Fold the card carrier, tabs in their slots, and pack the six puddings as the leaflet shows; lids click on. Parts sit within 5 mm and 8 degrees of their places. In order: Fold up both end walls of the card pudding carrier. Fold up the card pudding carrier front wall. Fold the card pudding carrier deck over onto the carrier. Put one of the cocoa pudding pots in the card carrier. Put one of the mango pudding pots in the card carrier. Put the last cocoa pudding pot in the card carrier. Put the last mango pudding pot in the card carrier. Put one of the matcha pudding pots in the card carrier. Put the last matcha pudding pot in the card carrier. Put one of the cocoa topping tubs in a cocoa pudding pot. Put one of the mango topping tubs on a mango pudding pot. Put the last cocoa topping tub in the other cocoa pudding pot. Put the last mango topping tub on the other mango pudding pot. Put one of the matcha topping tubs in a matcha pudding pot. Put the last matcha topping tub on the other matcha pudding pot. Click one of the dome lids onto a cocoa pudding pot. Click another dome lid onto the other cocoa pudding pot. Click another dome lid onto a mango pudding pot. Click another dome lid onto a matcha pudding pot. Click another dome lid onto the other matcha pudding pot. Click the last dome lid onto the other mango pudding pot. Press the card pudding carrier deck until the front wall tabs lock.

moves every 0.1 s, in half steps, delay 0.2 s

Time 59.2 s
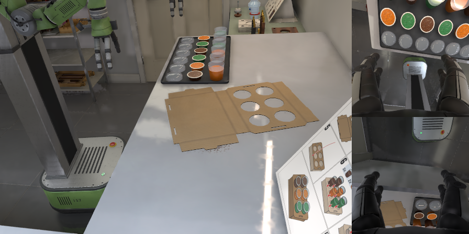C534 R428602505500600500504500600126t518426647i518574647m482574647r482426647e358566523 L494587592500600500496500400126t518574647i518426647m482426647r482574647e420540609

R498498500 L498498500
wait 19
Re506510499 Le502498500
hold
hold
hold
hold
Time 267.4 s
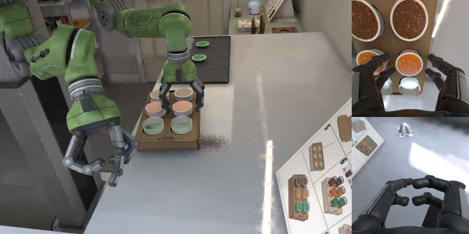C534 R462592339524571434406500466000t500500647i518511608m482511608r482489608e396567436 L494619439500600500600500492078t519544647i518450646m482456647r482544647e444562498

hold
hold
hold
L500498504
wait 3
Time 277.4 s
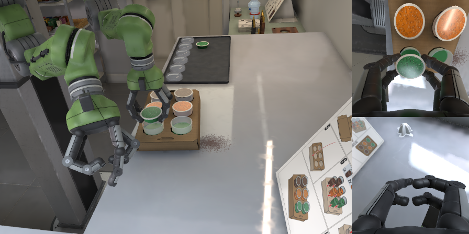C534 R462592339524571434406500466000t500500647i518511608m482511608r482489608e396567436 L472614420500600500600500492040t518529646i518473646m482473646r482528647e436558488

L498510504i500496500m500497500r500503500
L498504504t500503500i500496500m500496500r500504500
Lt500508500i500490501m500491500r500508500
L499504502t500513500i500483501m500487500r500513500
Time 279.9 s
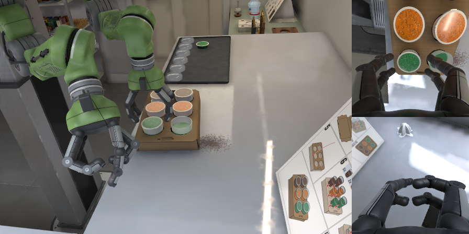C534 R462592339524571434406500466000t500500647i518511608m482511608r482489608e396567436 L472613423500600500600500492068t518542646i518458646m482458647r482541647e436559490

L533500625502502501500t500502500
L534500628502502501500
L534500628
L534500628503502499500
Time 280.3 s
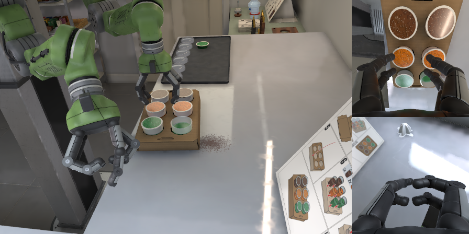C534 R462591340524571434406500466000t500500647i518511608m482511608r482489608e396567436 L478611444500600499600500491065t518541646i518459646m482460646r482540647e434564503

L534502628
L534502628503502499500
L534500628502502501500
L536500629502502501500
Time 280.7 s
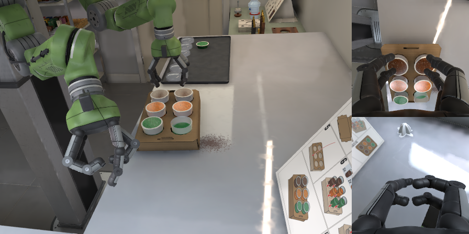C534 R462591340524571434406500466000t500500647i518511608m482511608r482489608e396567436 L486611470500600499599499489066t518541646i518459646m482459646r482541647e429567518

L536502629503502499500
L534502628503502499500
L534500628
L534500628503502499500
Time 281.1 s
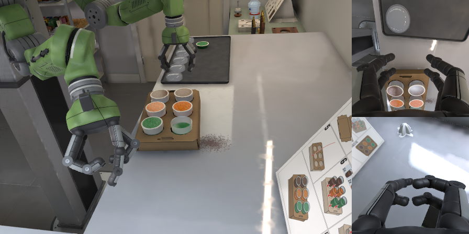C534 R462591340524571434406500466000t500500647i518511608m482511608r482489608e396567436 L493612496500600499599500488066t518541646i518459646m482459646r482541647e425567527

L534500628
L534500628503502499500
L536500629503502499500
L536500629
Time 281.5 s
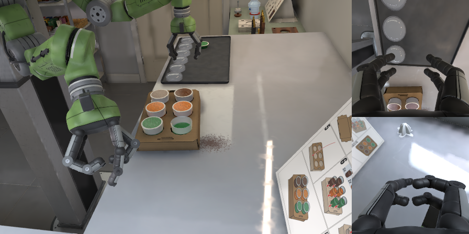C534 R462591340524571434406500466000t500500647i518511608m482511608r482489608e396567436 L500611522500600499599500487066t518541646i518459646m482459646r482541647e425566531

L536500629503502499500
L536500629503504499500
L534500628
L534500628
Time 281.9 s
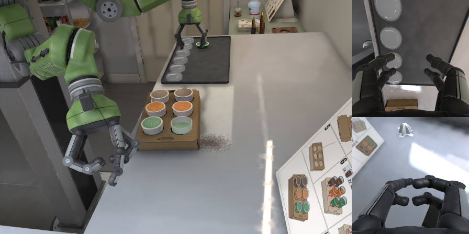C534 R462591340524571434406500466000t500500647i518511608m482511608r482489608e396567436 L508612548500600499599500485066t518541646i518459646m482459646r482541647e432564535

L534504628503502499500
L533510625
L532522618
L529530604
